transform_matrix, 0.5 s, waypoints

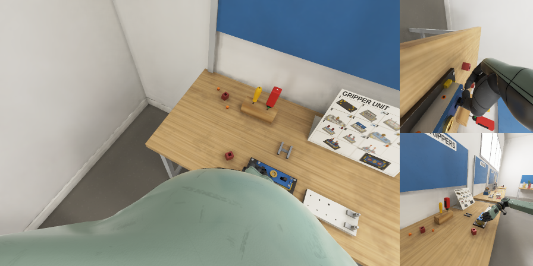R 470 -164 69, 79 -19 -58, 19 98 -6, 0, tips 22 42 129, 25 65 131, 8 54 76, -13 51 67. Base. Camera 95 16 942, 49 12 -86, 24 -97 0
matrix: -0.578 0.188 0.794 0.470 0.060 0.980 -0.188 -0.164 -0.813 -0.061 -0.578 0.069; gripper: 0.000; thumb: 0.022 0.042 0.129; index: 0.025 0.065 0.131; middle: 0.008 0.054 0.076; ring: -0.013 0.051 0.067
base: 0.000 0.000 0.000

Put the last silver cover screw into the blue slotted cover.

matrix: -0.579 0.188 0.794 0.470 0.061 0.980 -0.188 -0.164 -0.813 -0.061 -0.579 0.065; thumb: 0.023 0.050 0.126; index: 0.026 0.058 0.128; middle: 0.008 0.053 0.076
